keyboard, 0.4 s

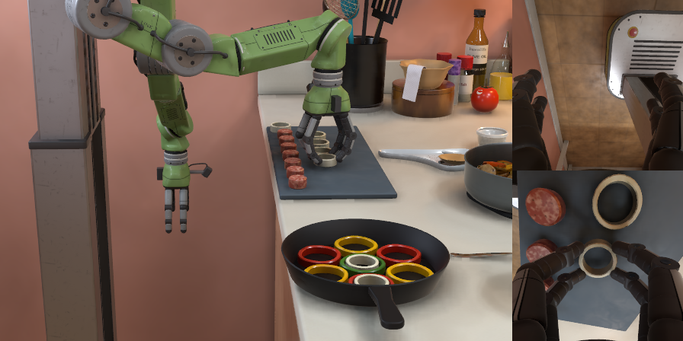R 145 504 1647, 0 100 0, 94 0 35, 31, tips 19 -22 146, 18 24 146, -18 23 146, -18 -23 146. L -201 777 1987, 0 100 0, 4 0 -100, 126, tips 18 74 147, 18 -74 147, -18 -74 147, -18 74 147. Base. Camera 1455, 0 31 95, 100 0 0

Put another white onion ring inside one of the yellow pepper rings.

R> d15 r35 s55 q3 x15
